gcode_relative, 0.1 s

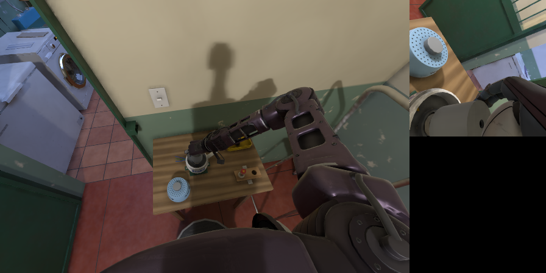R 461 -52 162, 36 -3 -93, 7 100 -1, 49, tips 13 7 105, 20 69 105, 5 69 105, -8 34 48, -18 34 44. Base. Head -13 56. Camera 121 -18 796, 55 -12 -82, -22 -98 0

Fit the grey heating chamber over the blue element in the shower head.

G91 G1 X-0.1 Y0.3 Z-5.7 A0.0 B0.0 C0.0 S34.9
